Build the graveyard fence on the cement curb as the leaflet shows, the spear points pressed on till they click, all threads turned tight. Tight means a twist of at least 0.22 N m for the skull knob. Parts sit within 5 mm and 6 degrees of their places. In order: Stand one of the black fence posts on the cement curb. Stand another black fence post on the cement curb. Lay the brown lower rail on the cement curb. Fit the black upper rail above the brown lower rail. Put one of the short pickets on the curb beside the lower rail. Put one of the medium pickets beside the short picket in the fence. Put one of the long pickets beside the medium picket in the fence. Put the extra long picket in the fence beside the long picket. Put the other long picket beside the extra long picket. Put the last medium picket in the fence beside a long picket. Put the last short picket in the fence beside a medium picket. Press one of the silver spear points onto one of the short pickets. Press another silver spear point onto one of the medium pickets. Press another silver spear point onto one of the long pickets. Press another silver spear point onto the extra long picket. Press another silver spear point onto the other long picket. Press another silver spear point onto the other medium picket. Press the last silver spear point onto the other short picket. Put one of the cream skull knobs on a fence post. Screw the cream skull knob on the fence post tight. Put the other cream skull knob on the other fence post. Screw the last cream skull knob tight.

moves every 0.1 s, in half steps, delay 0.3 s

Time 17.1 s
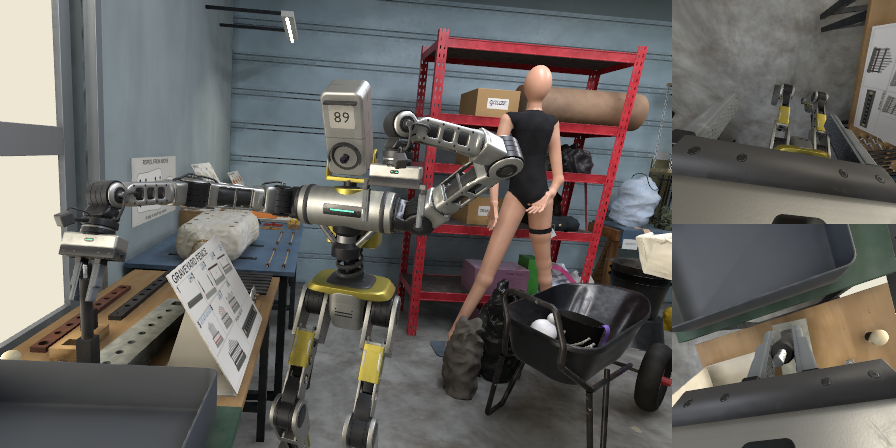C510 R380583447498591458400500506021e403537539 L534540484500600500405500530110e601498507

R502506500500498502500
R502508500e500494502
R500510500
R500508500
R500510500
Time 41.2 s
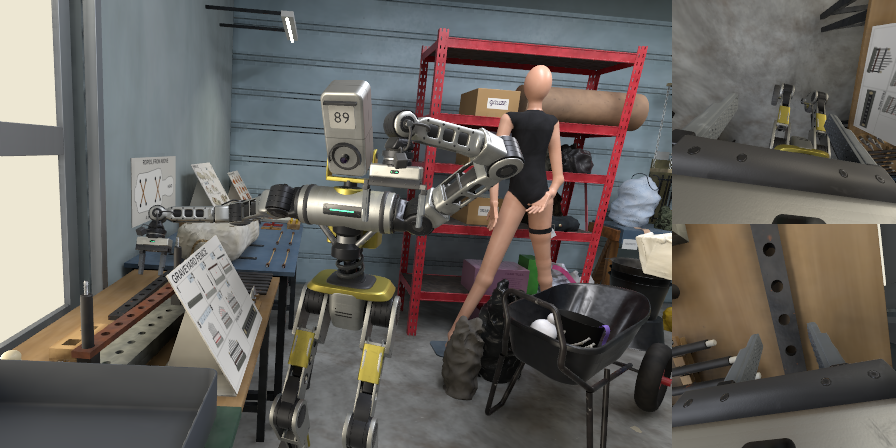C510 R343622610501594466400500498058e414566643 L534540484500600500405500530110e601498507

R499534488
R501526490
R500514494
R500504498
hold
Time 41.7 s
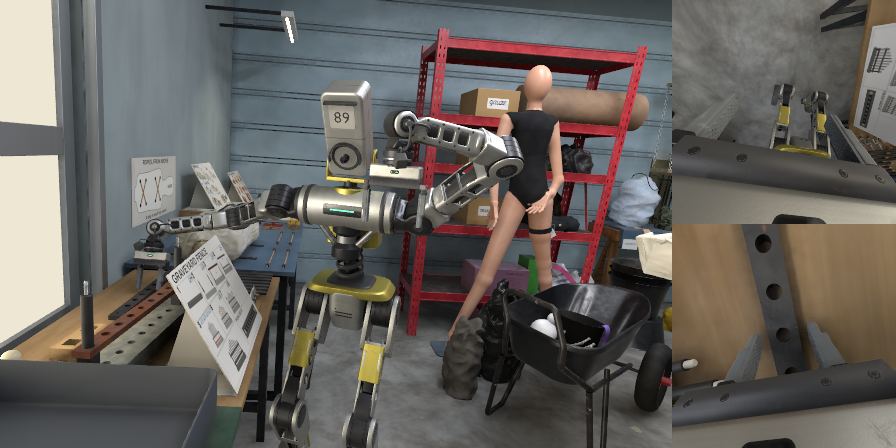C510 R343633606501594466400500498058e412570640 L534540484500600500405500530110e601498507

hold
R500500500500500500460
R500500500500500500460
R500500500500500500460
hold
R500488500e504500502
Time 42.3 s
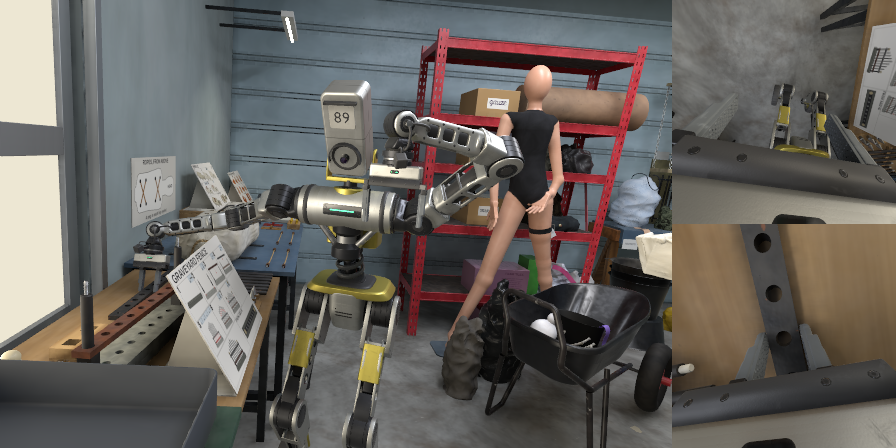C510 R343635605501594466400500498038e412570639 L534540484500600500405500530110e601498507

R500464500e504494506
R500440498e503482510
R502422494e503474514
R507412484500502500500e503474514
R512404473e499474510
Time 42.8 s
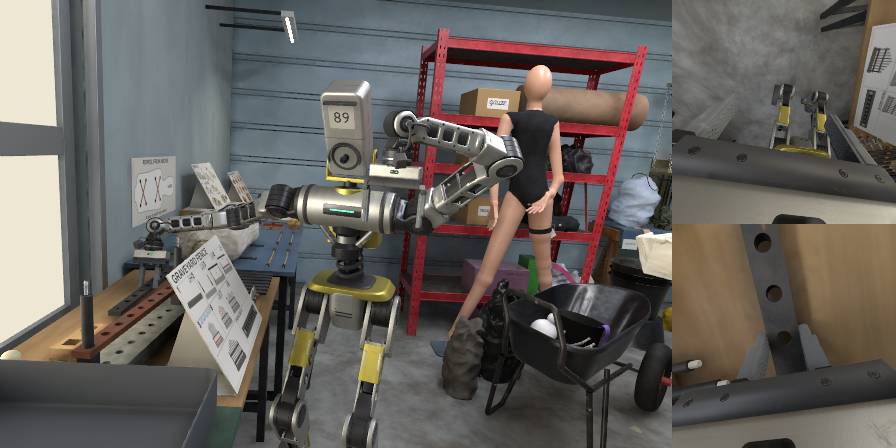C510 R343630605501594466400500498038e413570640 L534540484500600500405500530110e601498507

R514404461e496472506
R519410449e490478499
R522416441e488482495
R526422433500502498500e483486489
R528426428
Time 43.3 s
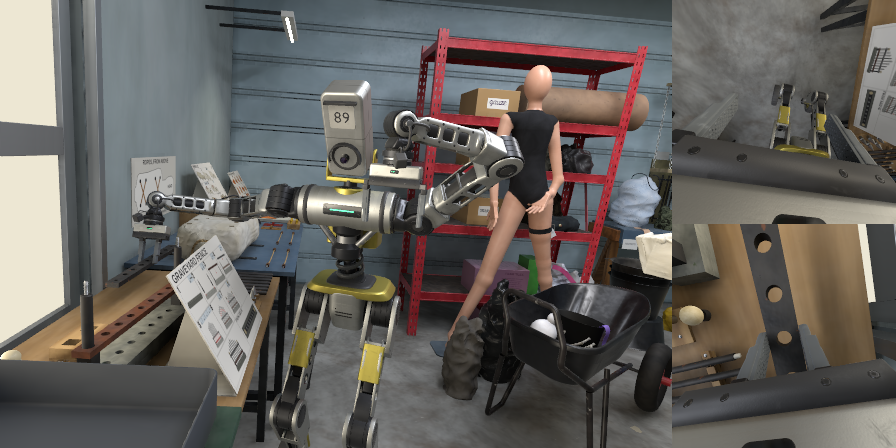C510 R346605598500594466400500499038e413563643 L534540484500600500405500530110e601498507

R529432424498502500500
R531436422
R531440418
R531444416500502500500e462484462
R533448412e461486456
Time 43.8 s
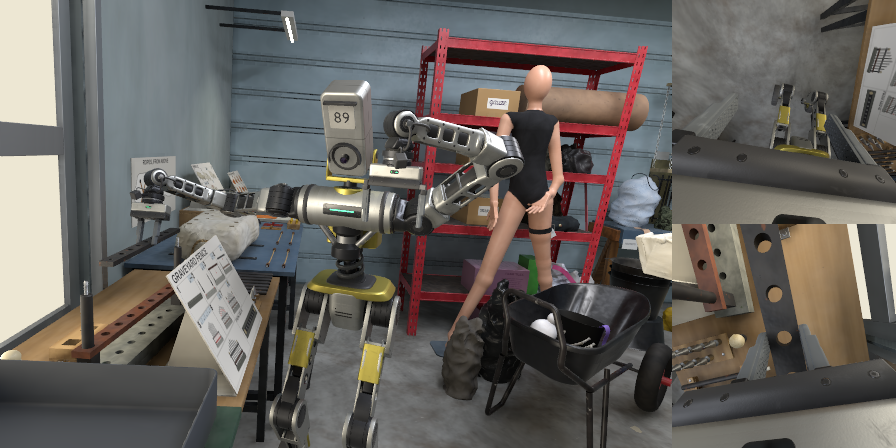C510 R354584578499594466400500501038e408558640 L534540484500600500405500530110e601498507

R535452412
R535456410
R536458408500502500500
R536462406
R536466406498502500500
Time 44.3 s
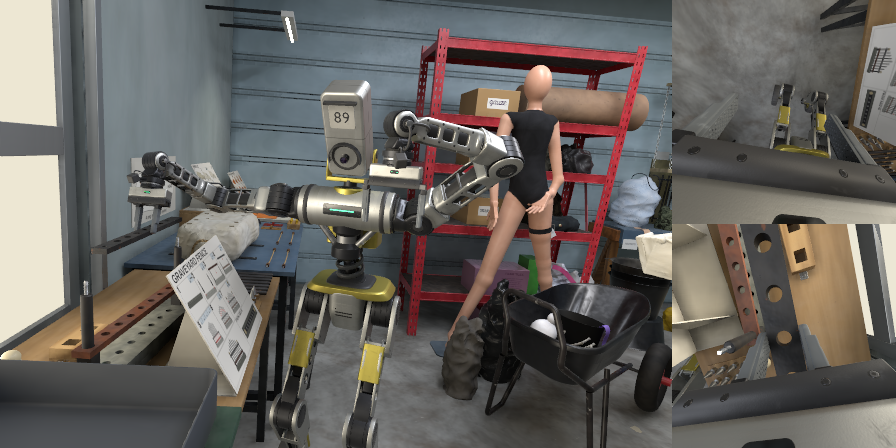C510 R363570555499594466400500502038e398552629 L534540484500600500405500530110e601498507

R536470406
R536476404
R538480402500502500500
R538490404
R533502410
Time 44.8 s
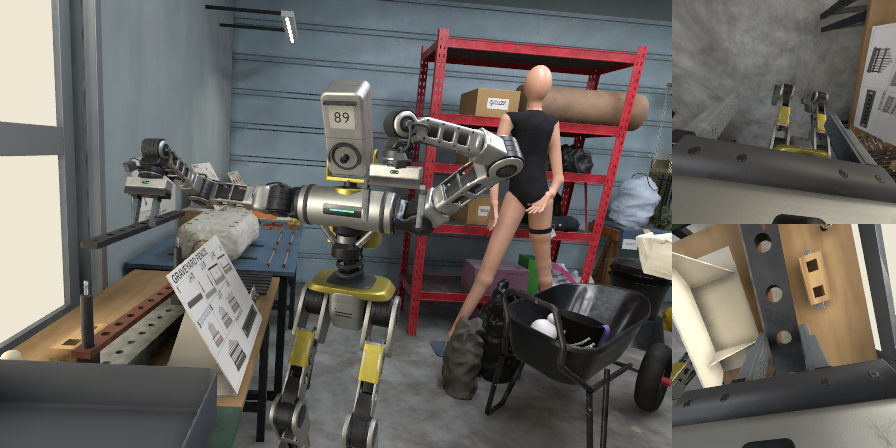C510 R374561529499594466400500504038e388544611 L534540484500600500405500530110e601498507

R526520429
R517538455
R507546478498502500500
R502544494
R502530500
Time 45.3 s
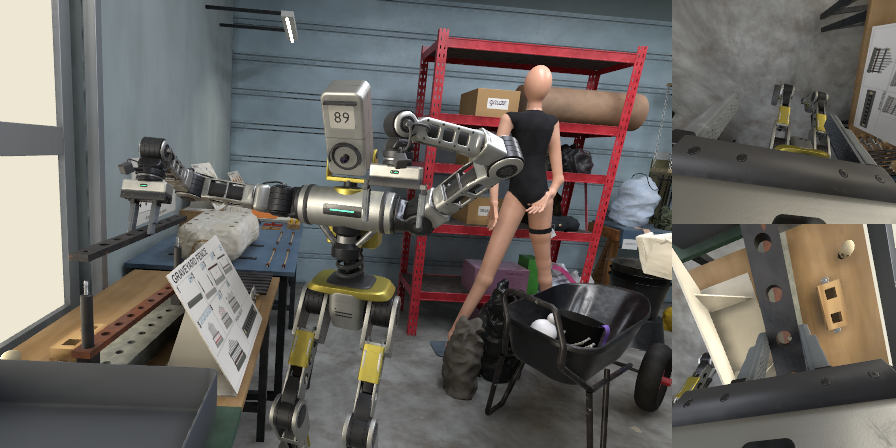C510 R383562506498594467400500505038e385538591 L534540484500600500405500530110e601498507

R500512502
hold
hold
hold
R500502500
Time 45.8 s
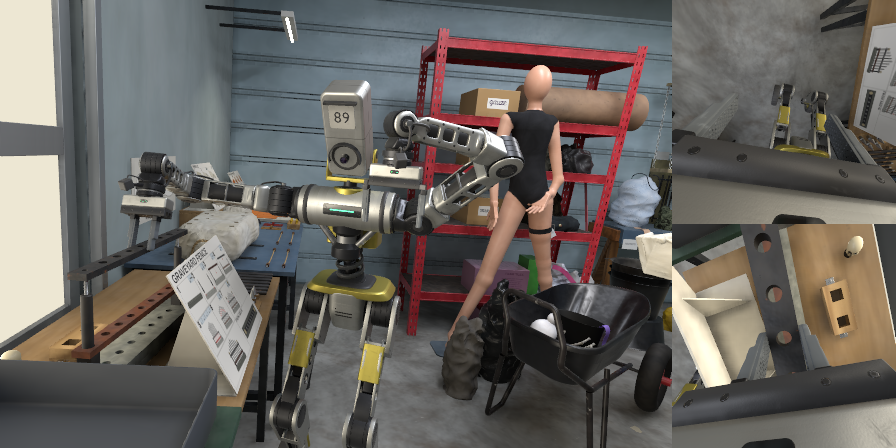C510 R383570504498594466400500506038e385540591 L534540484500600500405500530110e601498507

R502506498500498502500
R502508500
R500508500
R500510500
R500510500
R500510500
R500510500
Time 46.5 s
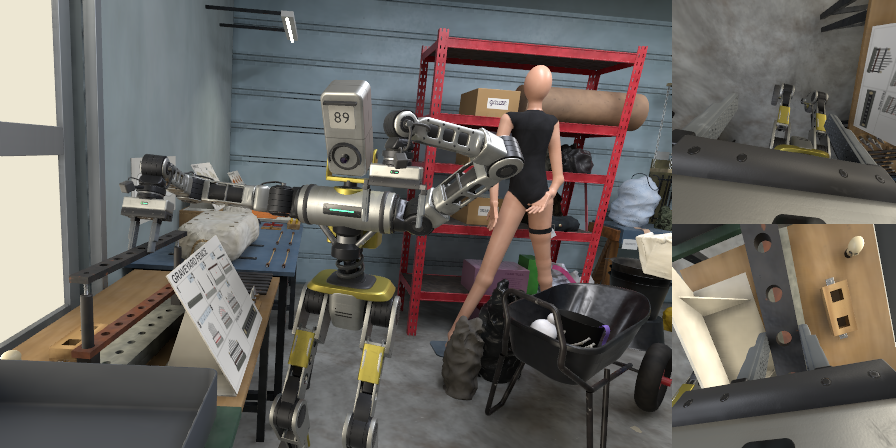C510 R383572504498594466400499505038e385540592 L534540484500600500405500530110e601498507

R500510500
R500508500
R500508500
R500510500
R500510500
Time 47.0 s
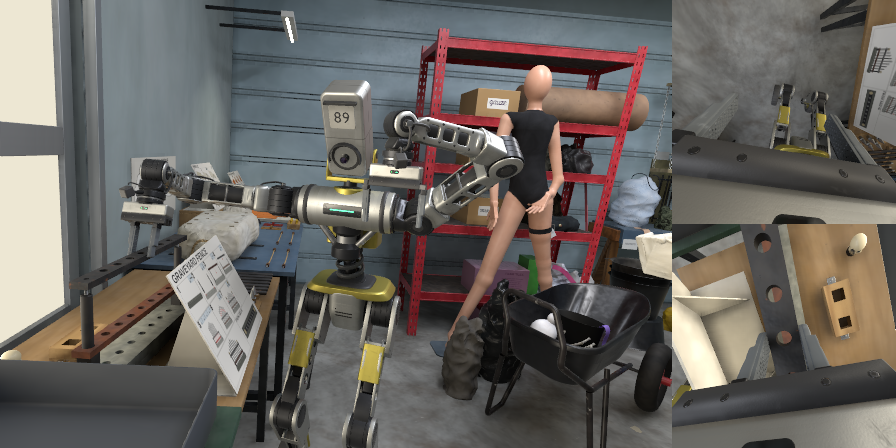C510 R383575504498594466400499505038e385541592 L534540484500600500405500530110e601498507

R500510500
R500510502
R500510502
R500506500
hold
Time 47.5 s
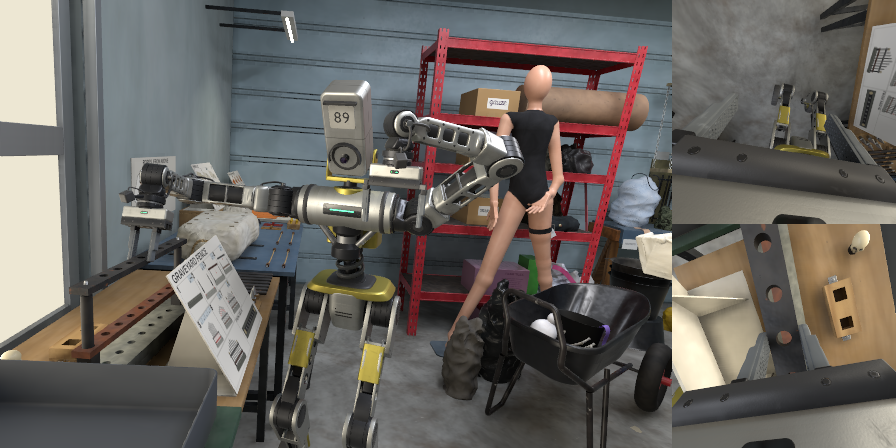C510 R383577504498594466400499505038e385541593 L534540484500600500405500530110e601498507

hold
R500502500500500500520
hold
hold
hold
